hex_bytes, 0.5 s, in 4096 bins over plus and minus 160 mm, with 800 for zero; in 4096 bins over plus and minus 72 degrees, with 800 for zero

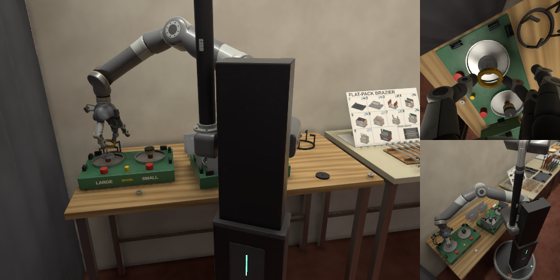R -466 489 1300, -4 100 3, 33 -2 94, 51, tips 0 -38 176, 30 95 176, 0 36 178, -30 103 173. Base. Camera 656, -1 36 93, 100 3 0

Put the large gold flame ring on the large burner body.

8727BBA027FC7AE825C28800800800800800800800800800800800800800800800
